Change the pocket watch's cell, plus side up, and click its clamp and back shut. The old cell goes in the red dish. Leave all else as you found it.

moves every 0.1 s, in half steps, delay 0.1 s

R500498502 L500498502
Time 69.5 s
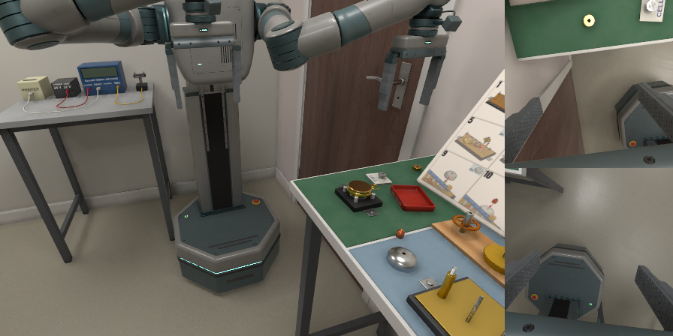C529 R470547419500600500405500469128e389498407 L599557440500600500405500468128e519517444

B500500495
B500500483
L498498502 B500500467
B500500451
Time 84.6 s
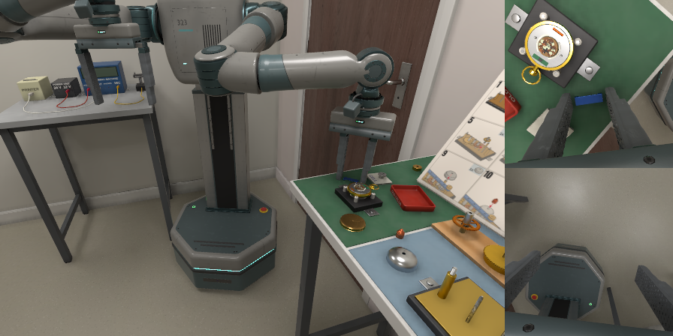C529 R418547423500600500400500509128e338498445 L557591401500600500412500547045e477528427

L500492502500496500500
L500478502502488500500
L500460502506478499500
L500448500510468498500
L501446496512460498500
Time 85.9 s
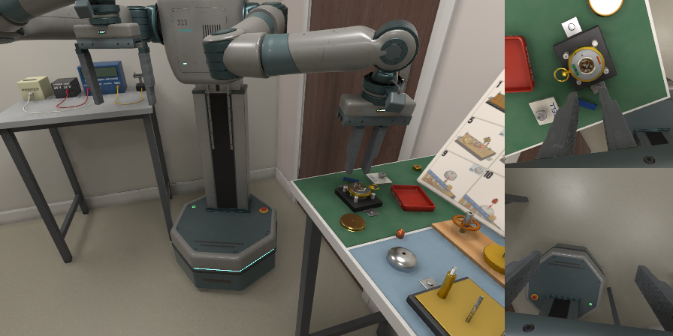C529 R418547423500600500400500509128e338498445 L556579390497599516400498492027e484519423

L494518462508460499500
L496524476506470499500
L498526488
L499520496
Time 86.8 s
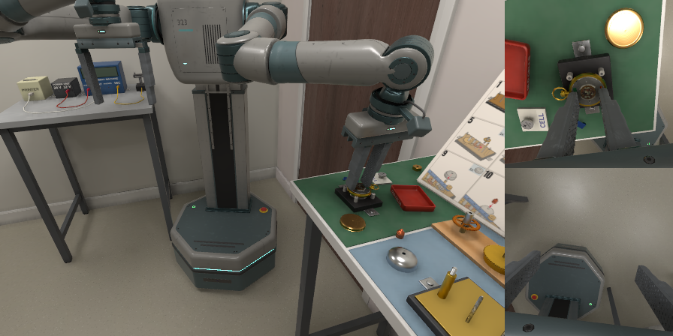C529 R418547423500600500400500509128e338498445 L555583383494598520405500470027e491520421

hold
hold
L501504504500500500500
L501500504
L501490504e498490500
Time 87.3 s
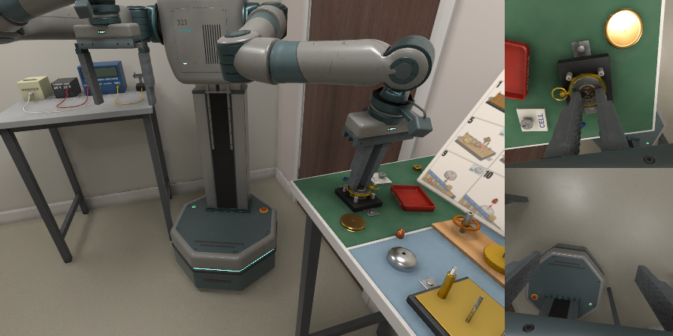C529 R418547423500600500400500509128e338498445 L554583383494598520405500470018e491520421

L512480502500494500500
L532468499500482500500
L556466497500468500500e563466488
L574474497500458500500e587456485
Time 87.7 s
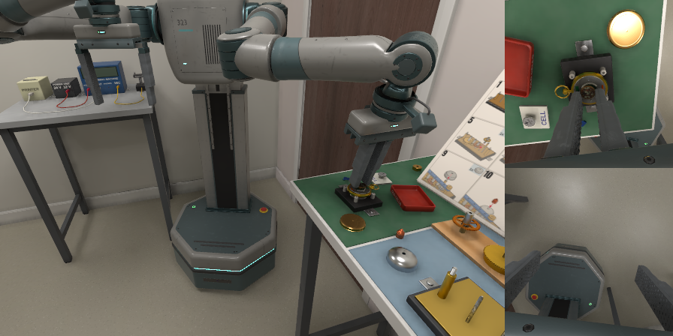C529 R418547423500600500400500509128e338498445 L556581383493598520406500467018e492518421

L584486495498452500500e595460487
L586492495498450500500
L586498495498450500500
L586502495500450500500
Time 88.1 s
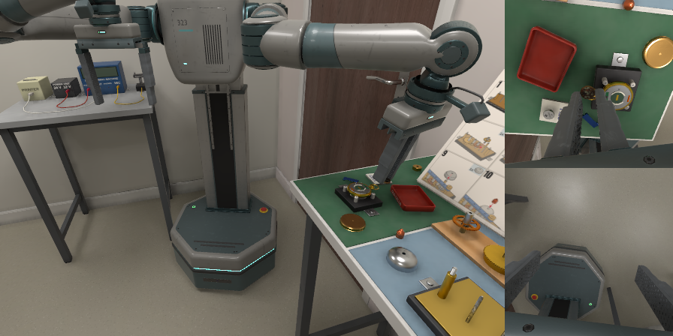C529 R418547423500600500400500509128e338498445 L569578382488598517417500445018e506511419

L578512496500454500500
L560522497500458498500
L538526498498470498500
L518518499498482498500
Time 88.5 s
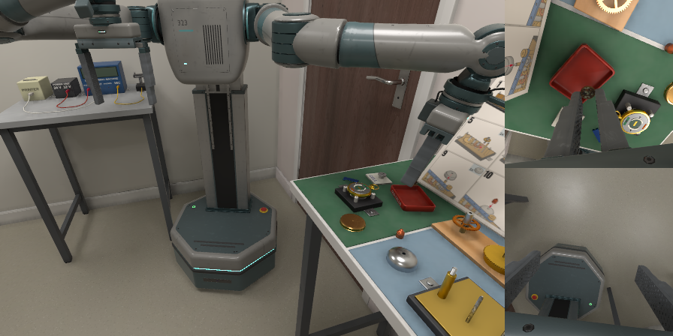C529 R418547423500600500400500509128e338498445 L582580381484598514434500425018e522512419

hold
hold
hold
hold
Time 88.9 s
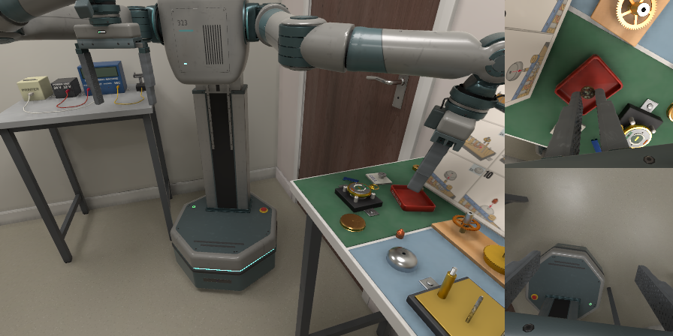C529 R418547423500600500400500509128e338498445 L584582380483598512440500420018e524513419

hold
L496496503
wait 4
L498516502
L498534502
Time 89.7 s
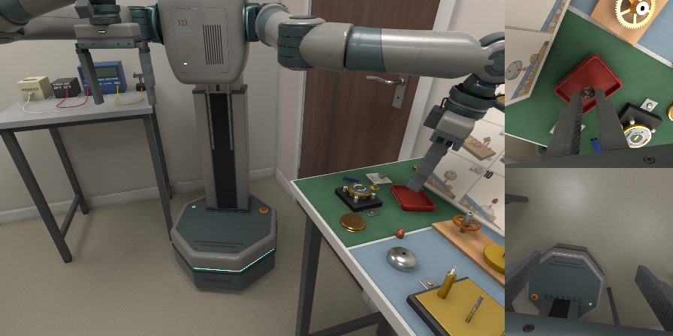C529 R418547423500600500400500509128e338498445 L584582380483598512440500420018e524513419

L498544502
L500538502
L498522502
L499510504500500500510
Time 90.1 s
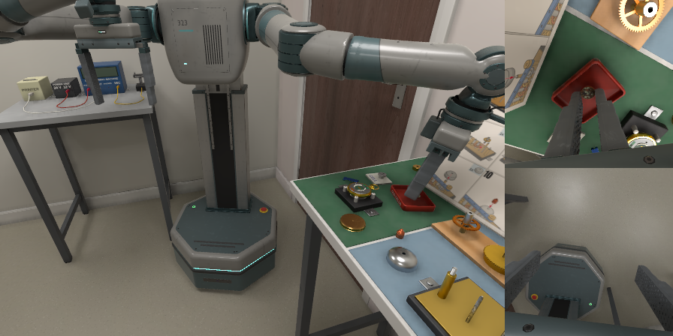C529 R418547423500600500400500509128e338498445 L584588380483598512440500420018e524516419

L498500502500500500506
hold
hold
hold
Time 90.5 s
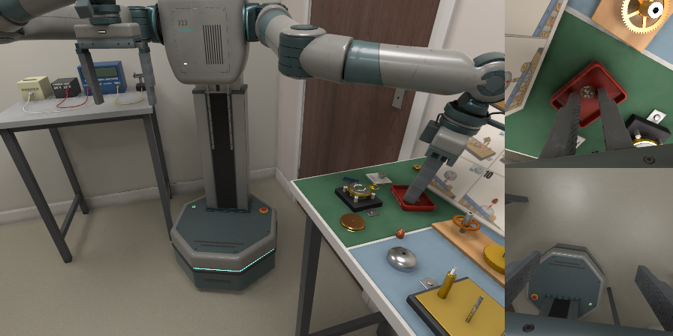C529 R418547423500600500400500509128e338498445 L584590380483598512440500420024e525517419

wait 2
L499476504e500484500
L496456511500504500500e493474497
L484448541500514500500e461472494
L471456577500526500500
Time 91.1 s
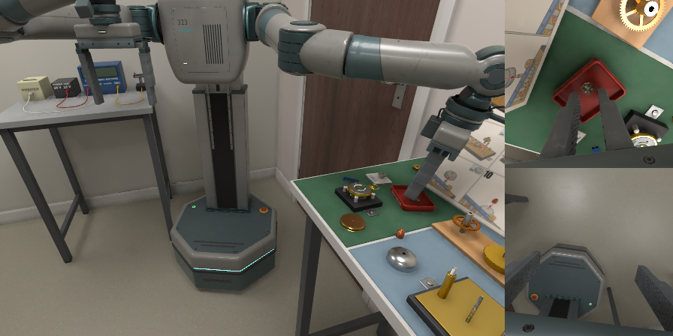C529 R418547423500600500400500509128e338498445 L584586381483598512440500420024e524515419

L460472607500536500500
L455484618500540500507
L461498603502534500500
L470506580502526500500
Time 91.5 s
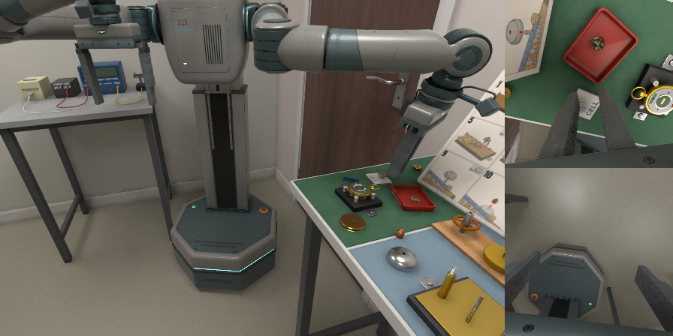C529 R418547423500600500400500509128e338498445 L578582397486598514426499433031e511514418

L483508547502516502500
L492506526
hold
hold
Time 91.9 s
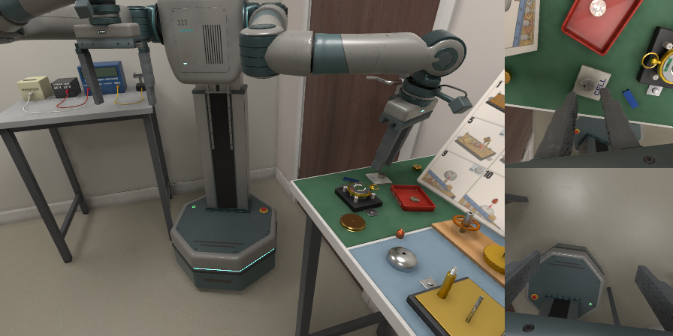C529 R418547423500600500400500509128e338498445 L575583404487598516420499440031e503517419

hold
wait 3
L500508500
L500518498
L500524498
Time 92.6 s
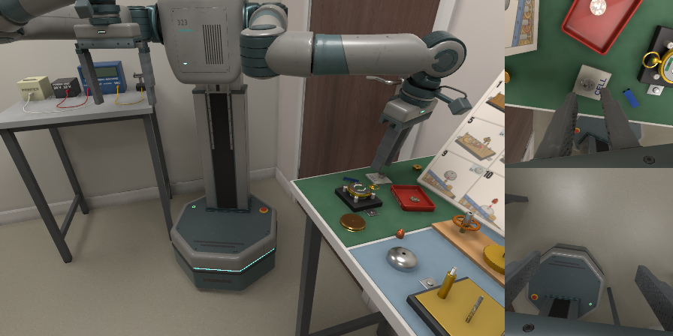C529 R418547423500600500400500509128e338498445 L575584404487598517420500440031e503517419

L500522500
L500514502
L499508504500500498500
hold
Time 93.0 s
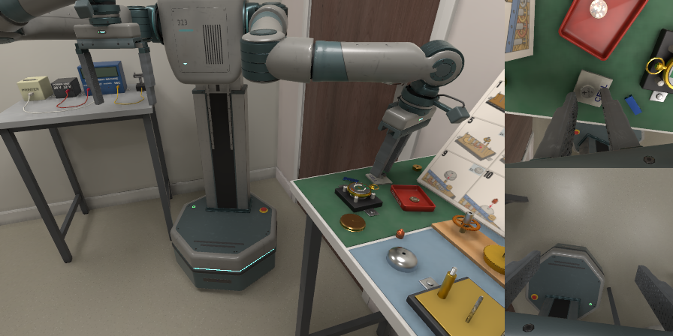C529 R418547423500600500400500509128e338498445 L575587404487598517420499440031e504519419

L498498502
hold
hold
L500498502
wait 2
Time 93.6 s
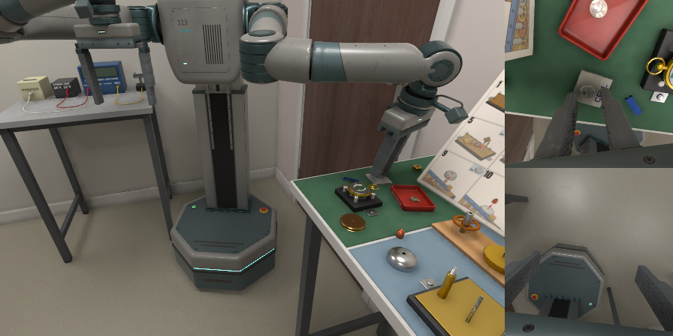C529 R418547423500600500400500509128e338498445 L575587404488598517420500440031e503520419

hold
L500498502500500500483
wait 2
L500498502
L500492502
L500482502500502500500
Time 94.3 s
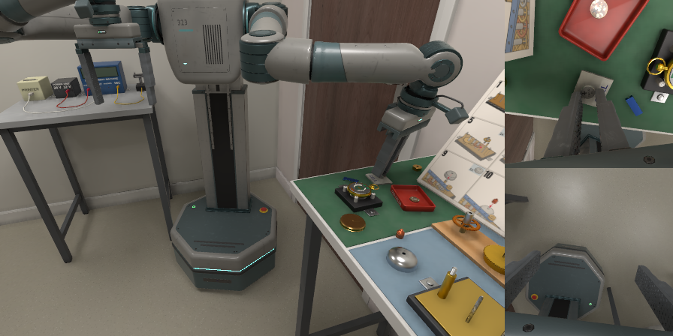C529 R418547423500600500400500509128e338498445 L575587404488598517420500440018e503520419

L491466493500508502500
L477454479502516502500e488470498
L455452456505524503500
L434464437507532503500
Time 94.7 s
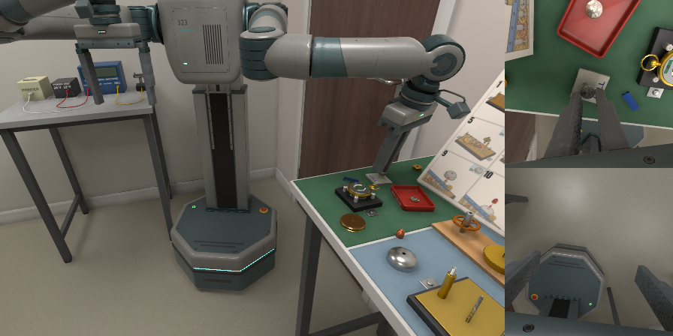C529 R418547423500600500400500509128e338498445 L574584403488598517418500443018e503517419

L421478423507536503500
L417490420507536503500
L424498427507532505500
L441502442505524503500
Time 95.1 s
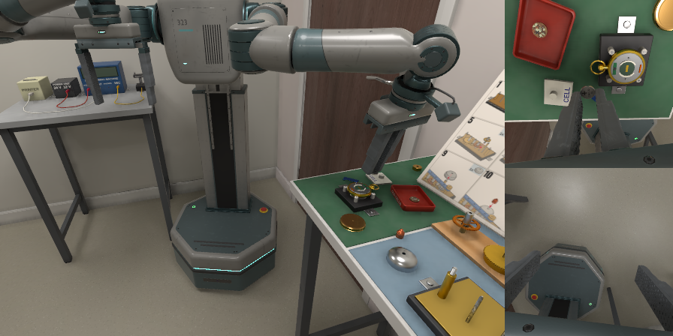C529 R418547423500600500400500509128e338498445 L563579392490597524409501459018e497514420

L462504463503516504500
L479502481
hold
hold
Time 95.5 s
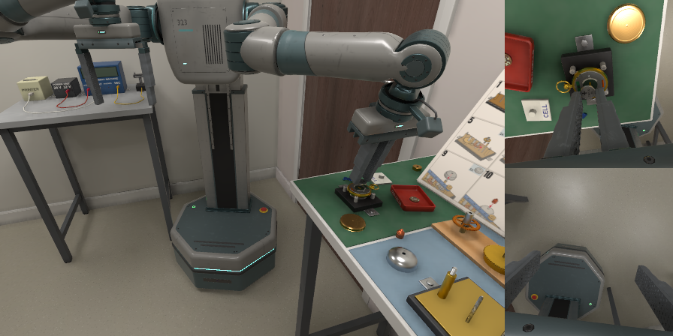C529 R418547423500600500400500509128e338498445 L555580384491596527405500470018e495514420

hold
hold
L501506504
L499512504
L499516504
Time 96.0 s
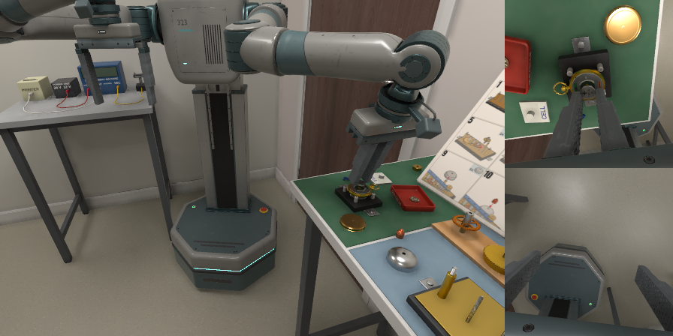C529 R418547423500600500400500509128e338498445 L555580383491596527405500470018e495514420

L498514502
L502510500
L502504498498500498500
L502502498491500497500
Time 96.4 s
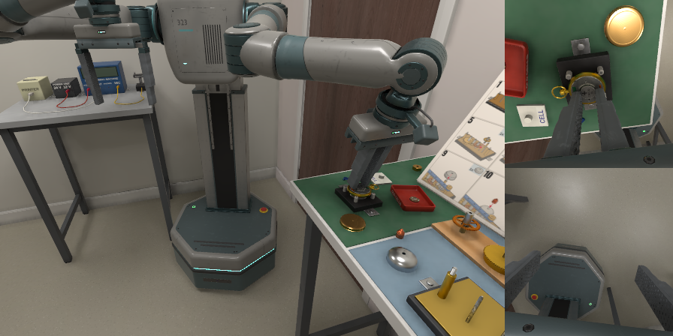C529 R418547423500600500400500509128e338498445 L554583383491596527405500470018e495516420

L502504500485500494500
hold
hold
hold
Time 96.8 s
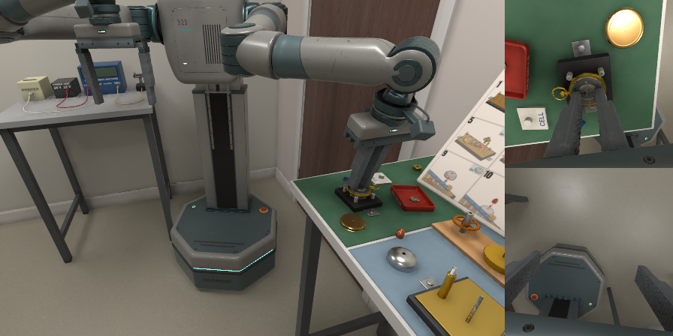C529 R418547423500600500400500509128e338498445 L555583383493597522405500470018e492516421

hold
L502502500498500500510
L502502500498500500508e502496500
L500500502498502500500
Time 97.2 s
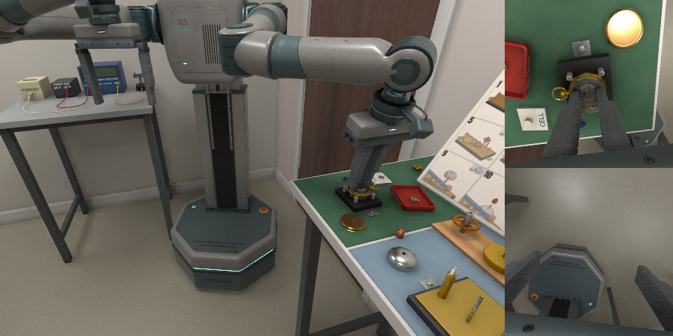C529 R418547423500600500400500509128e338498445 L555583383494597521405500470028e492516421

L501488504496508501500
L502476510496516501500
L503470522492526501500
L503472536490534500520
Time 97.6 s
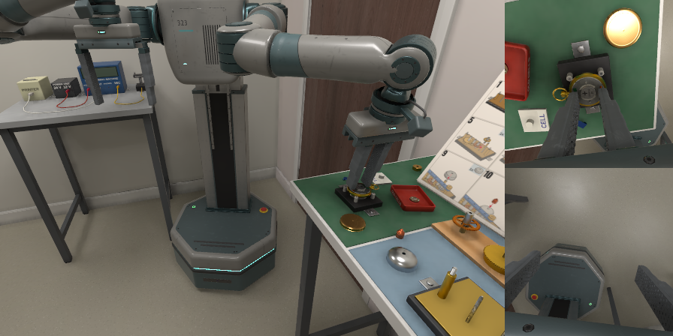C529 R418547423500600500400500509128e338498445 L555582383494598520404499473026e491515421

L505482546488540500500
L506488550488544500500
L508494551488544502500
L508498551488544502500
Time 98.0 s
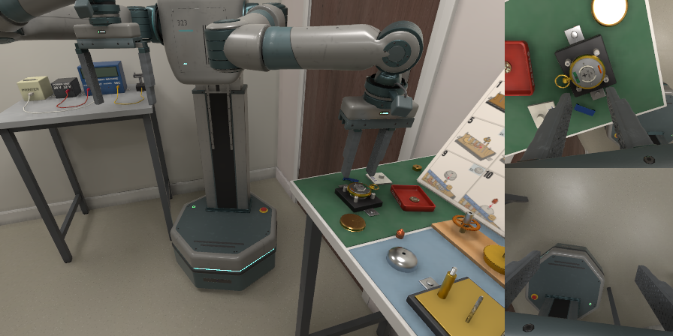C529 R418547423500600500400500509128e338498445 L555579389497599515400498494046e484514422

L508504553488544502500e473500508
L506510550488544500500
L505520544488544500500
L503530534488544500500
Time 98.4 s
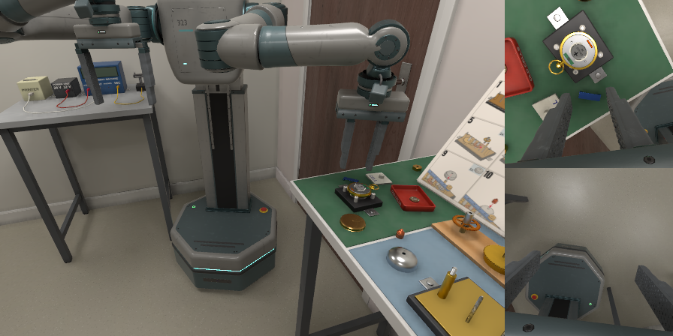C529 R418547423500600500400500509128e338498445 L557579397499600508402498519046e479514424

L503540522490544502500
L502540512490538502500
L503528504494526501500
L500514502496514501500
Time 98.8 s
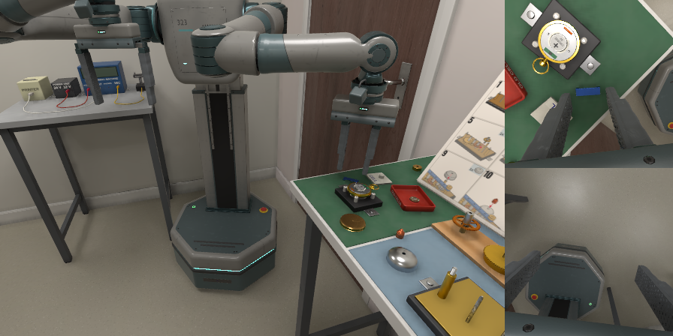C529 R418547423500600500400500509128e338498445 L557585401500600502409499542046e476517425

hold
hold
hold
L497508505500496500500
L493518507500492500500
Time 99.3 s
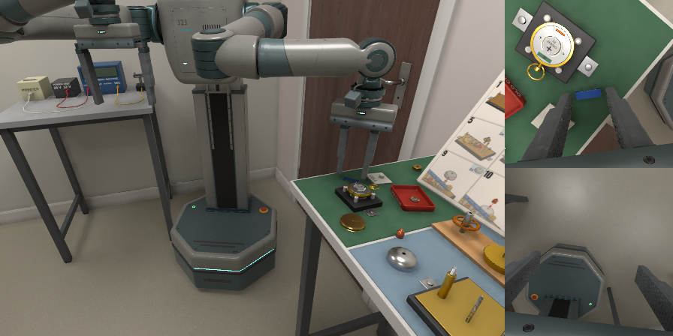C529 R418547423500600500400500509128e338498445 L557587401500600500412500548046e476519425

L493524507500492500500
L495522505
L498514502
hold
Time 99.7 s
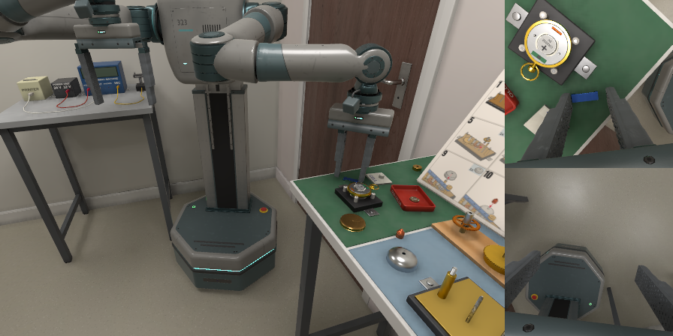C529 R418547423500600500400500509128e338498445 L556590402500600500410500544046e475521426

hold
hold
L500492502500498500500
L500482502500494500500
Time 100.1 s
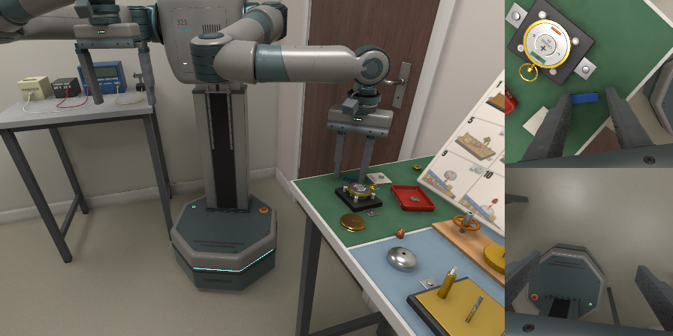C529 R418547423500600500400500509128e338498445 L556590402500600500410500544046e475521426

L499480504500488500500
L497482505500484500500
hold
L498494502
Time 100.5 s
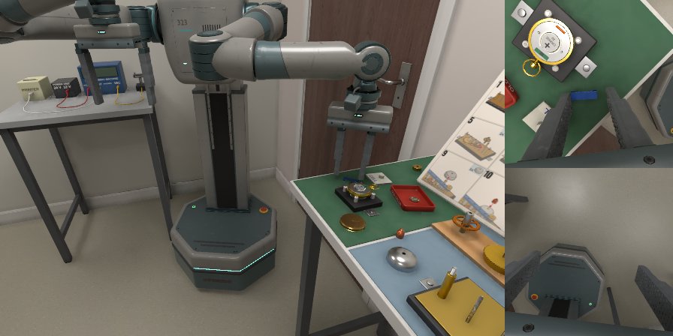C529 R418547423500600500400500509128e338498445 L556588402500600500408500538046e474520426

hold
hold
L502504502500514502500
L503510504500528502500
L503516504500532502500
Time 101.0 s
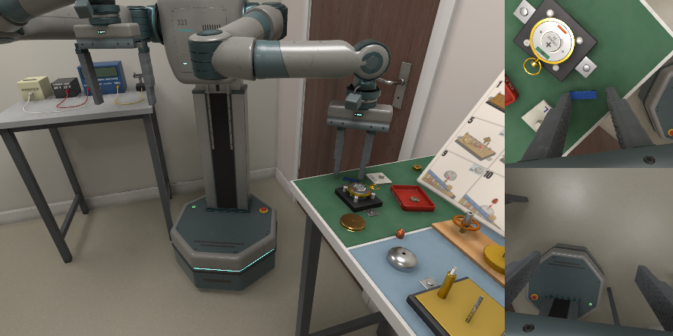C529 R418547423500600500400500509128e338498445 L556588402500600500407500538046e474519426

L501518504500526500500
L500514502
hold
hold
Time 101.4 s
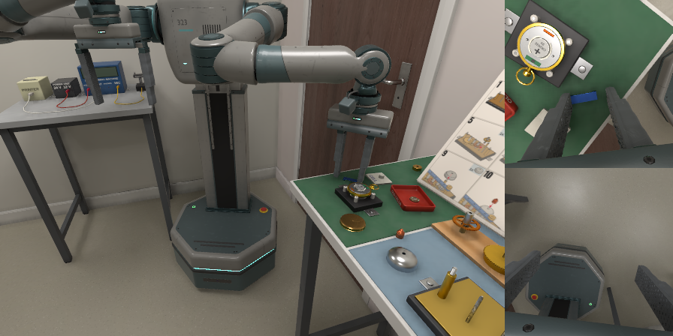C529 R418547423500600500400500509128e338498445 L556590402500600500414500552046e475521426

hold
hold
L500492502500496502500
L500482502500488502500
L498478502500476502500
